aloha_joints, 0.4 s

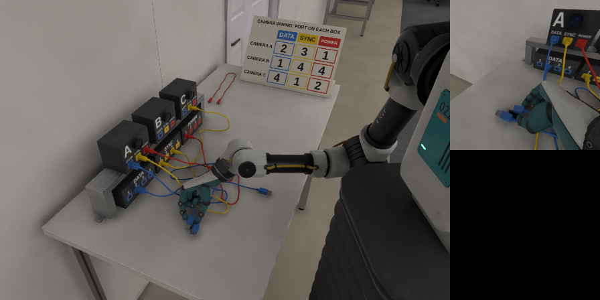R joints -6 19 102 32 -48 29, 467 -259 15, 17 52 -83, 95 -32 0, 11, tips 15 29 124, 15 64 126, 6 44 74, -10 40 66, -21 39 60. Torso joints 452. Base. Camera 398 350 722, -3 -79 -62, -100 3 1
[-0.101, 0.325, 1.774, 0.566, -0.842, 0.502, 0.11, 0.015, 0.029, 0.124, 0.015, 0.064, 0.126, 0.006, 0.044, 0.074, -0.010, 0.040, 0.066, -0.021, 0.039, 0.060, 0.452, 0.000, 0.000, 0.000]

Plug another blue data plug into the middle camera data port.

[-0.099, 0.320, 1.772, 0.563, -0.840, 0.501, 0.00, 0.015, 0.035, 0.124, 0.016, 0.056, 0.126, 0.006, 0.043, 0.074, -0.010, 0.040, 0.065, -0.021, 0.039, 0.059, 0.452, 0.000, 0.000, 0.000]
